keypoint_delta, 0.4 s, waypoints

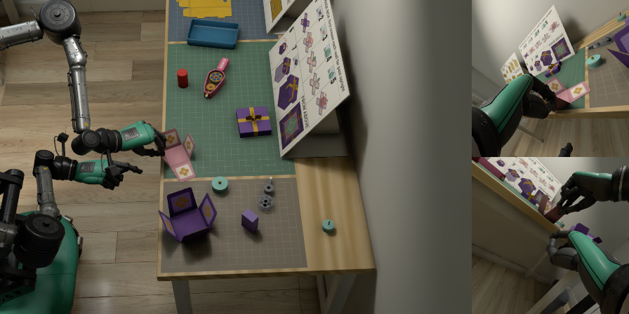R -310 1416 925, 58 81 -1, 81 -58 -3, 0, tips 33 78 95, 29 110 122, 5 40 64, -10 38 59, -22 38 55. L -197 1303 949, 38 91 20, -80 42 -43, 0, tips 15 -42 123, 24 -51 125, 7 -52 125, -10 -40 59, -21 -40 54. Base. Camera 2154, 1 81 58, 100 -1 0

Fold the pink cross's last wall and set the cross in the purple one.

R496500509500500495500500493t500500501i500499500m500500499r500500500l500500500 L493497520507500483510501476t503478490i496512495m499511494r499498497l500498498 B500500500
